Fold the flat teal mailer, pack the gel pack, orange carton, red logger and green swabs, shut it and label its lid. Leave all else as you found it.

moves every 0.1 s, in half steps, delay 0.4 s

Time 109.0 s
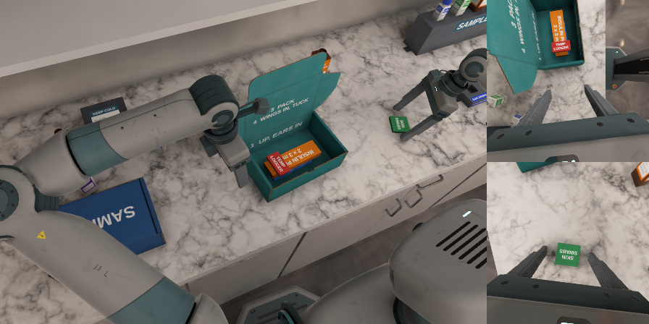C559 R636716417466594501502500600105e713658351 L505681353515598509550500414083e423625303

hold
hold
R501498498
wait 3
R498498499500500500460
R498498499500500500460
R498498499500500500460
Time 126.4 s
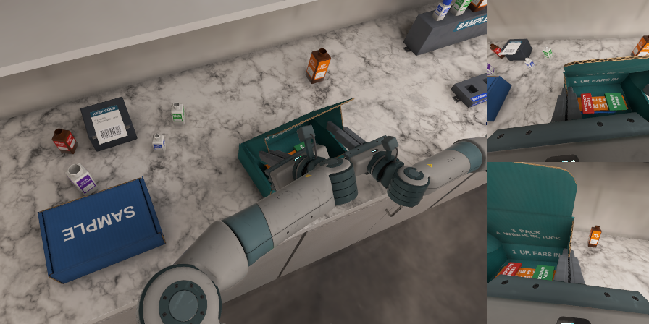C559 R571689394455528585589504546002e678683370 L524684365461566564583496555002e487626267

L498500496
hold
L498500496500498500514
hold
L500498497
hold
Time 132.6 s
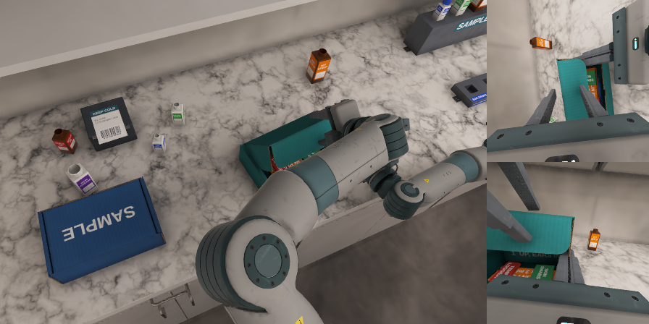C559 R571691393454518587589504546002e679687368 L557673378483576563539564434060e509606277

hold
hold
hold
R500496497502500501514
hold
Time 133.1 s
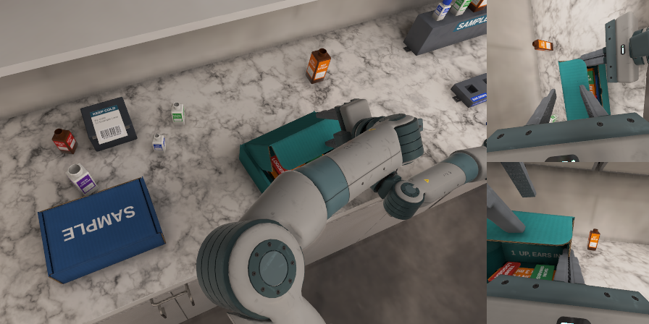C559 R571691393454518587589504546002e679688368 L559667374483575563539564434060e509602275

hold
hold
R505496486
R518492465501498498500
R530488444501498496500e510498501
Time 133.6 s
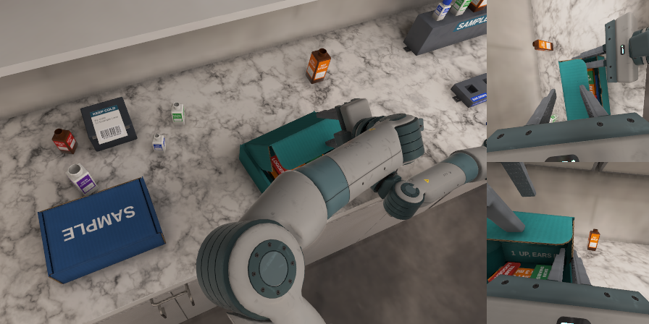C559 R571691393454518587589505546016e679688368 L559667374483575563539564434060e509602275

R541484435e510494501
R552486450501504496500
R565490477500516497500
R565496514501516496500
R550500549499506492500
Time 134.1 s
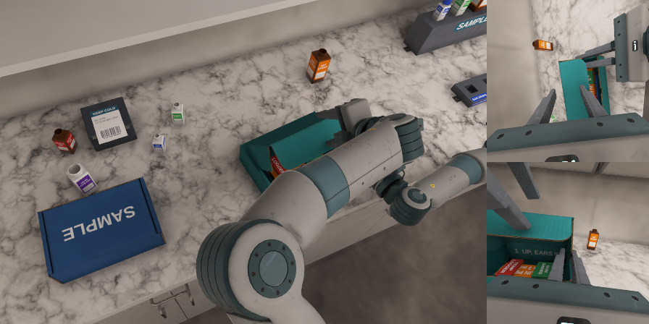C559 R574690387453518587588503547016e680688367 L559667374483576563539564434060e509602275

R526502573499490486500
R506500585496476480500e604432490
R489498583496466478500e600422489
R477494578494458476500
R466492572494452473500
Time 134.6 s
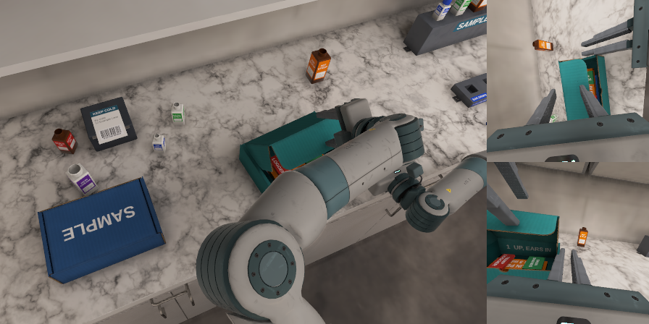C559 R586689389458520589590499543016e690685366 L559667374483575563539564434060e509602275

R459488568494448471500
R454484561494446471500
R451482553494448471500
R451484544494454473500
R453486536497458476500
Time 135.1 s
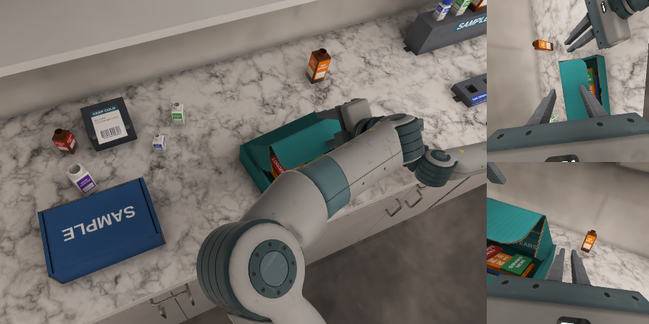C559 R582689404442530576576487564016e704672365 L559667374483575563539564434060e509602275

R454490529496462478500
R458494524497464479500
R457496521497466479500e450446520 Le500506503
R459500517497468479500
R460500515497470479500
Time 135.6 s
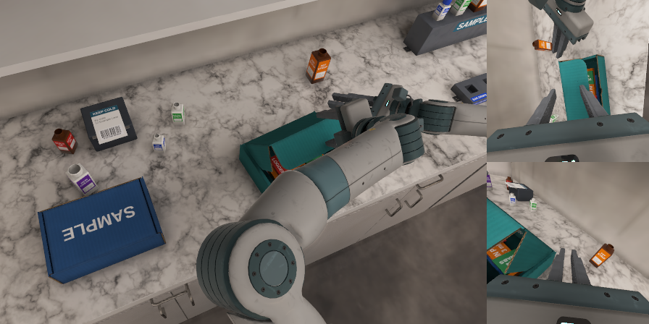C559 R573688415428546552547478585016e706660366 L559667374483575563539564434060e509602275

R460504510497470479500
R457508507496468478500
R454514505497464476500
R449518501495460475500
R446524495494456471500
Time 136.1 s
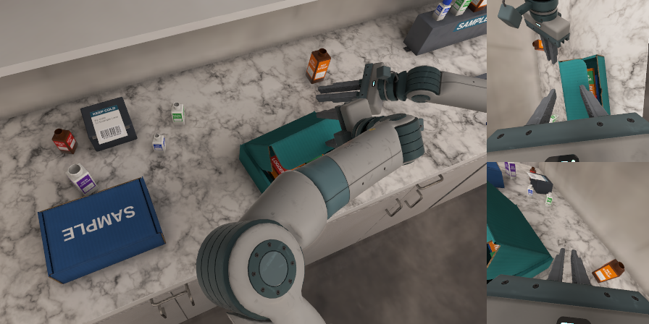C559 R564688420426559532521474594016e694648370 L559667374483575563539564434060e509602275

R441532488494452468500
R438540477492448464500
R441546467492446464500
R449548458492446464500
R464544456492456469500
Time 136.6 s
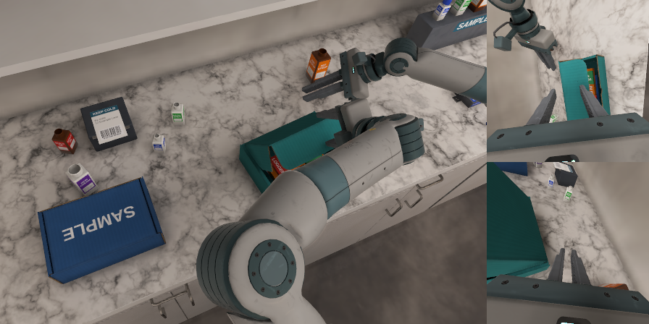C559 R555692421432572512493477597016e679648373 L559667374483575563539564434060e509602275

R483536456496468478500
R502528459498482487500e461500495
R513520464e503500503
R514514469e519502503
R510506479e510504504
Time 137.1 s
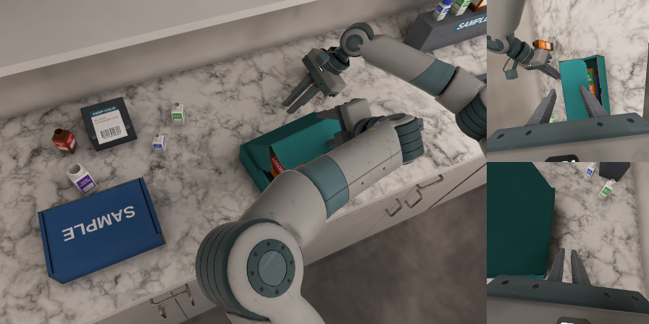C559 R544702415451586486455489588016e648648373 L559667374483576563539564434060e509602275

R505502488e502508501
hold
hold
hold
hold
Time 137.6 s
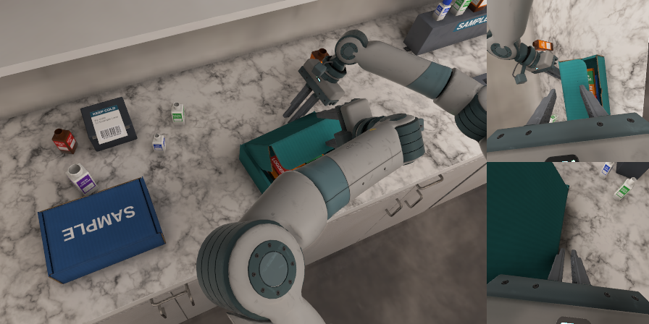C559 R546705409455588483450491586016e647648373 L559667374483576563539564434060e509602274

L497512500498500499500
L495526503497500497500
L495538506494500498500
L496542505491500495500
L497542503487500494500
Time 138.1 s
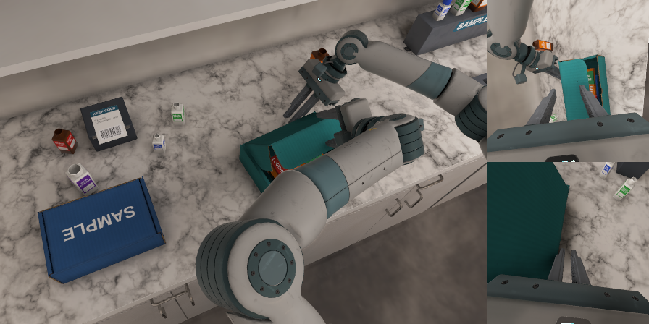C559 R546705409456588483449491586016e647649373 L559667374483576563539564434060e509602275

L497542500482500490500
L496540505479500487500
L492538509478500486500
L491536513476500485500
L491534513476500485500e507540525
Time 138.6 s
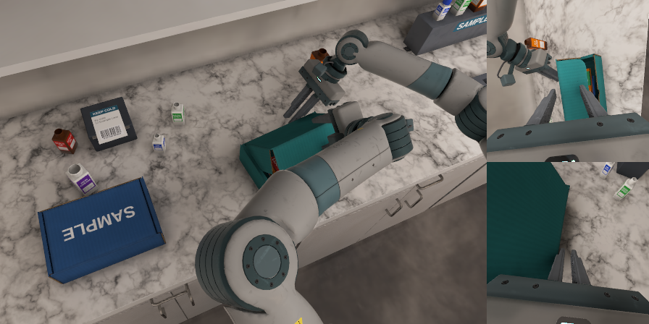C559 R546705409456588483449491586016e647649373 L558675376486581557541557429060e508607278

L495538506475500483500
L498538496476500485500
L503544487475500486500
L506544484476500487497
L507546483473500485509
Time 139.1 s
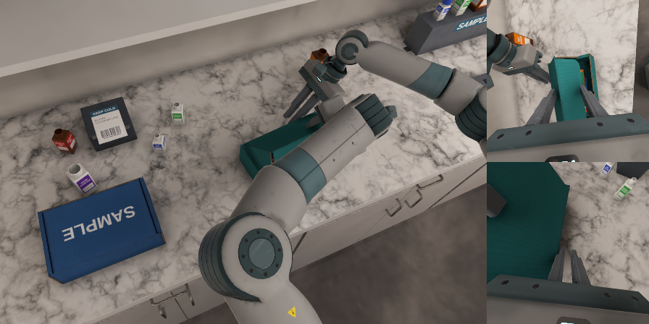C559 R546705409456588483450491586016e647649373 L557683378495590543546540421061e509615282

L507542483472500483500
L506532487478500486500
hold
hold
hold
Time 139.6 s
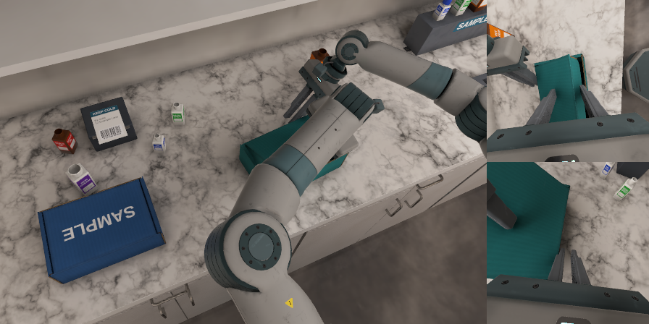C559 R546705409456588483450491586016e647649373 L559690375503596528549523416061e510620285

L500502497
hold
hold
hold
L500504497498500499539
L500506497
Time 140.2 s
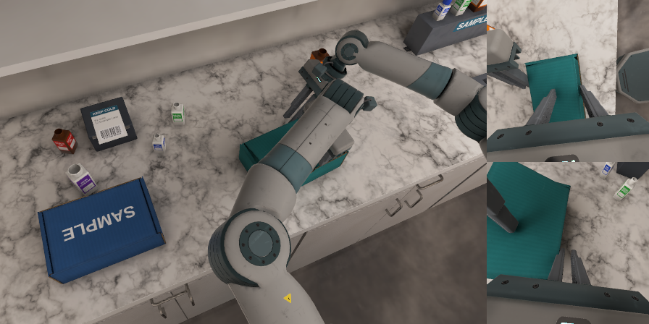C559 R546706409456588483450491586016e647649373 L559693374507597521550515415061e510625287

L498506496
L500504494
L501512493
L502520491
L502528491e499516504
L502536491e499518504
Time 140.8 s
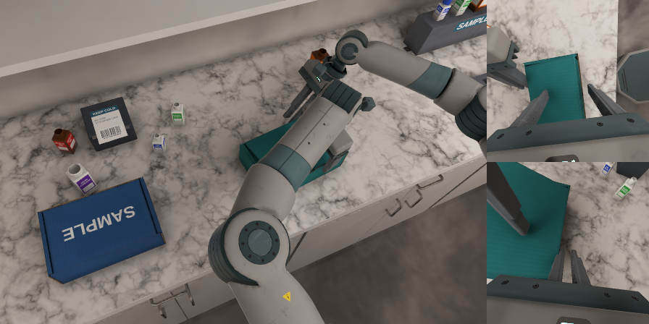C559 R546706409456588483450491586016e648649373 L559694375508598521550514415100e510625287

L502534494
L501528496
L500520497
L500508497
L500488497
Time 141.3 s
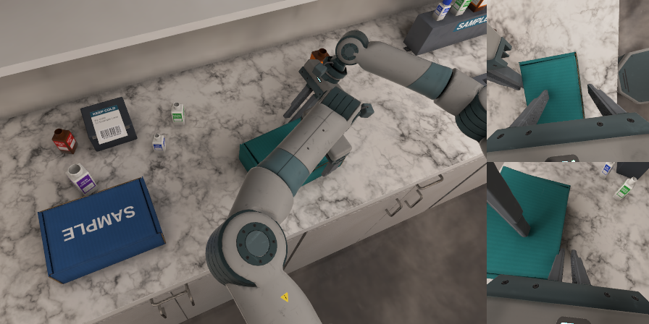C559 R546706409455588483450491586016e648649373 L559698374508597521550515415100e509627287

L500468497
L501446496
L500434494
L501450493
hold
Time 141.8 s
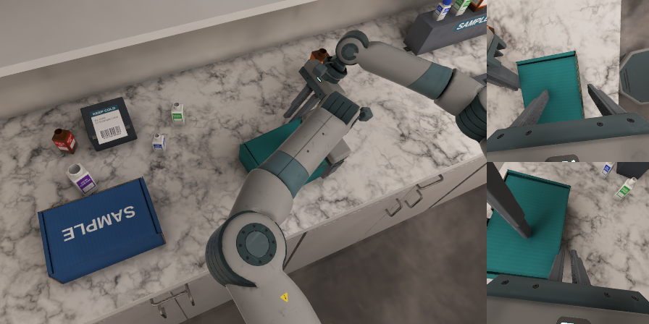C559 R546706409455588483450491586016e648649373 L559699374507597521550515415100e510628287

L500490497
hold
hold
hold
R491486513
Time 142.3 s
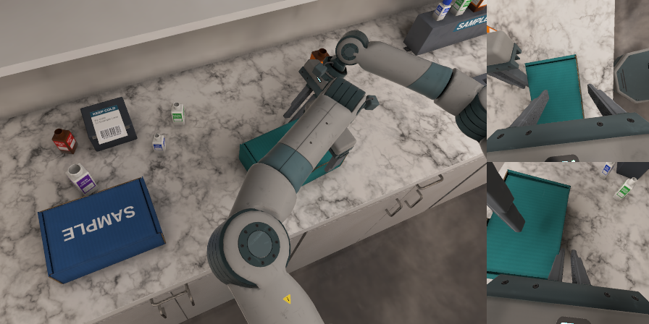C559 R546705409455588483450491586016e648649373 L560691373508598521550514415100e510624286

R483472528502502504500
R481450534508508518500
R493432526515512529500
R521414497518514531500e616484511
R554406462514510526500e637476508 L503496497
R580420421506504511500e636468499
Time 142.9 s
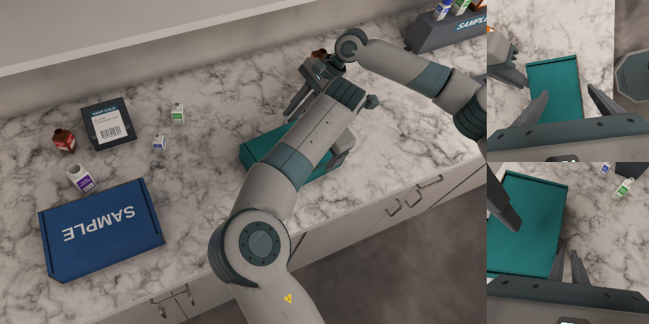C559 R545704411455588483450491586016e645648373 L560691374508598521550514415100e510624286

R596446387498498496500e624470492
R599470363492494485500e600472489
R595486349489490479500e580474488
R584496340486488474500e559474488
R573500343484488476500e538478490
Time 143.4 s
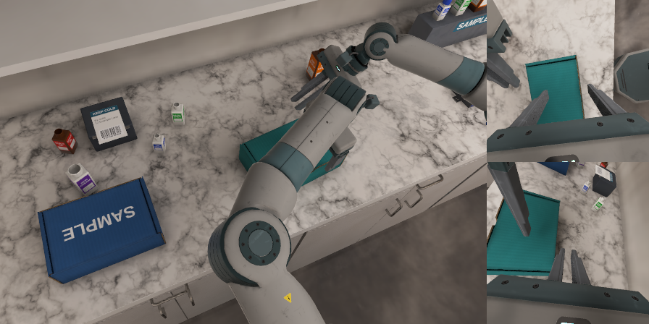C559 R550689410440580495459475588016e666644374 L560691374508598521550514415100e510624286

R550500382487492481500
R528502432492494488500
hold
hold
hold
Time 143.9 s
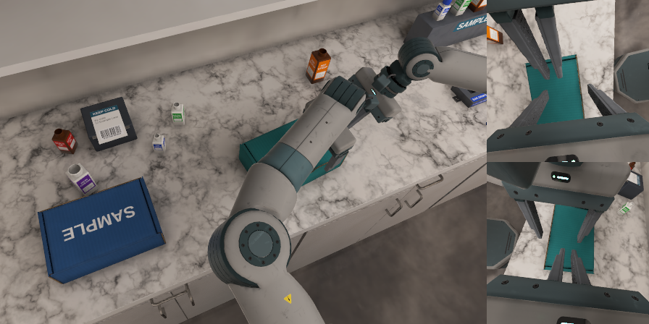C559 R568685381451586487452486587016e684638372 L560691374508598521550514415100e510624286

hold
hold
R501496496
R500492497 L500492497e504492501
R500482497e496486502 L500484497e504484501
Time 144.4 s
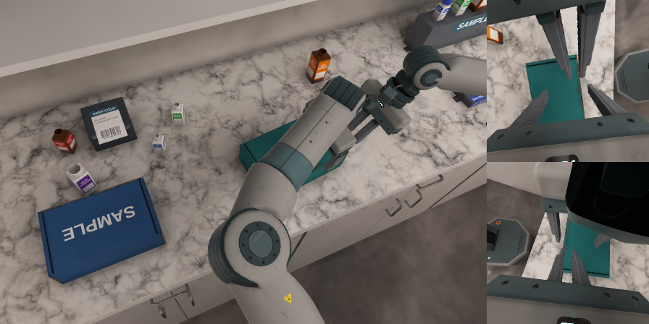C559 R572686373456588483450491586016e685637371 L560691374508598521550514415100e510624286

R500470497e496474502 L500470497e503472503
R500458497e496460502 L500458494e503462503
R500446497e494452500 L500444494e503454503
R500434497e494446500 L498434496e504448501
R498434496e494446500 L500436497e505450504
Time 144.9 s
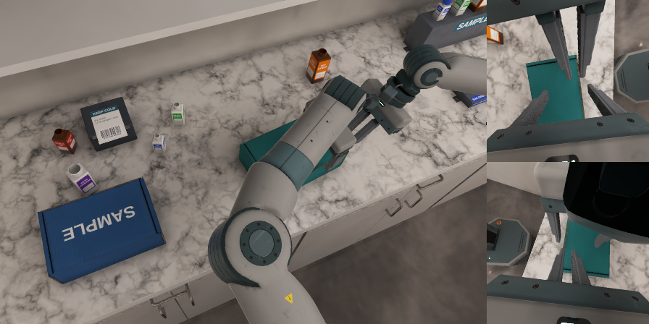C559 R572685373456588483449491586016e685636371 L560690374508598521550514415100e510622286

R498436496e494446500 L500436497e505448504
R500442497e494448500 L500442497e505450504
R500448497e496452502 L500448497e503454503
R501448496e496452502 L500448497e502454504
R501446496e496450502 L500444497e502452504
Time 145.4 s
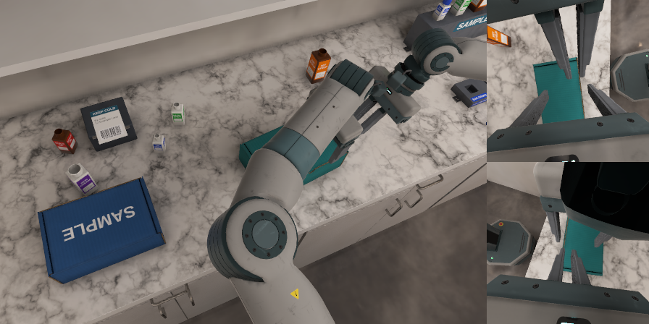C559 R572674373456588483449491586016e685626371 L559679374508598521550514415100e511612286

R500442497e496446502 L500440497e502448504
R500440497e496444502 L500440494e502446504
R498436496e494442500 L500438494e503444503
R498440496e494444500 L498442496e503448503
R498444496e494448500 L500444497e505452504
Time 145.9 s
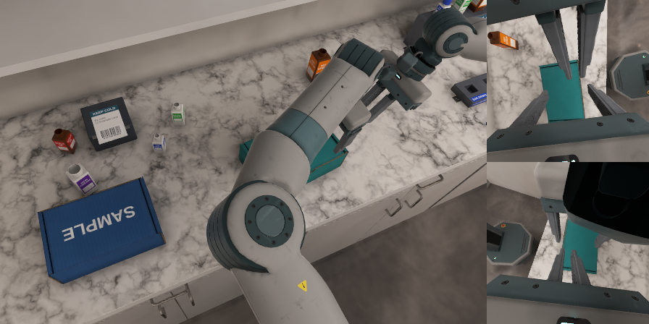C559 R572663373456588483449491586016e685615371 L560668374508598521550514415100e511601286

R500446497e496452502 L500446497e505454504
R500446497e496452502 L500446497e505454504
R500446497e496452502 L500446497e502454504
R501444496e496448502 L500444497e502452504
R500444494e496446502 L501442496e502450504
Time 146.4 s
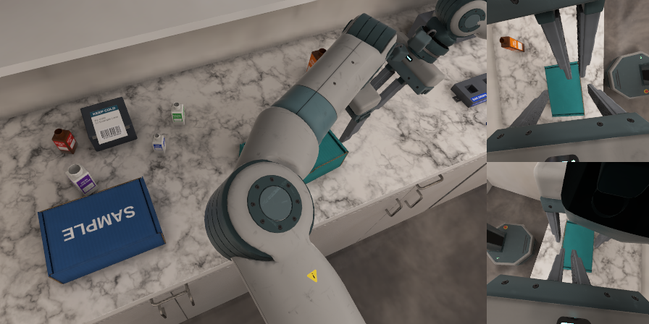C559 R572651373456588483449491586016e685603371 L559657374508598521550514415100e511590286

R498442496e496444502 L500442494e502448504
R500446497e496446502 L500446494e502448504
R500454497e496450502 L498454496e502454504
R500466497e496464502 L500466497e505468507
R498478496 L500480497
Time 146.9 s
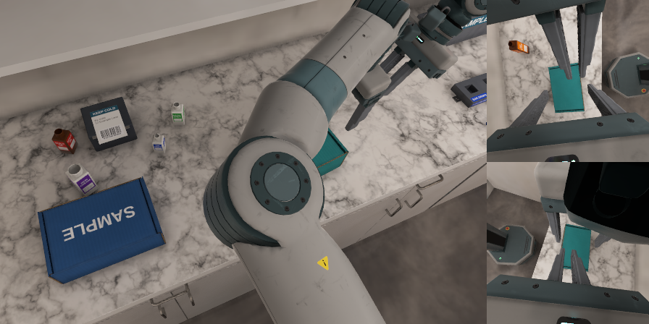C559 R572640373456588483449491586016e685593371 L560646374508598521550514415100e511579286

R498488496
hold
hold
hold
hold
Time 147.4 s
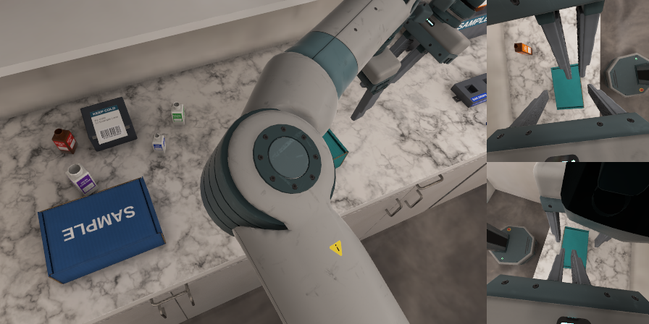C559 R572632373456588483449492586016e685583371 L560637374508598521550514415100e510570286

B501503500
B502510500
B504519500
B507527500
B509535500
B511543500
